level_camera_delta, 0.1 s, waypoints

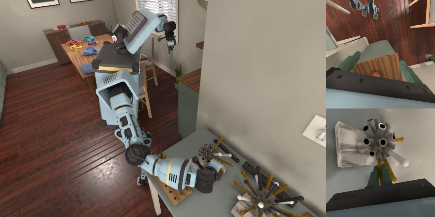R 225 770 462, 48 58 66, 42 -81 41, 10. L 28 525 1298, 0 100 0, -8 0 100, 110. Base. Camera 1742, -4 64 77, 100 6 0

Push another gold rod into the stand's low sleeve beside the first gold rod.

R498504508502500499490 L500501500500501499500 B500500500
